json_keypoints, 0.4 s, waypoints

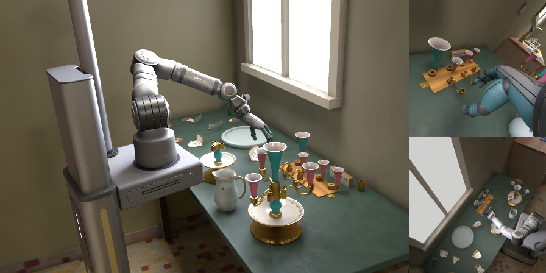R 481 7 147, 24 5 -97, 19 -98 0, 51, tips 13 7 104, 20 71 105, 5 71 105. Base. Camera -374 -1131 761, 44 81 -38, 86 -50 -7
{"arm": {"points": [451.8, 1.7, 263.4, 474.4, 42.4, 147.2, 487.8, -27.6, 147.2], "thumb": [12.8, 7.1, 104.2], "index": [19.9, 70.9, 105.1], "middle": [5.4, 71.2, 105.3]}, "base": [0.0, 0.0, 0.000]}

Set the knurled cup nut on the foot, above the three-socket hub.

{"arm": {"points": [521.2, -59.3, 241.9, 539.3, -13.3, 126.9, 565.9, -79.6, 126.8], "thumb": [12.5, 6.3, 104.2], "index": [19.8, 70.6, 105.1], "middle": [5.4, 71.4, 105.3]}, "base": [0.0, -0.5, 0.000]}
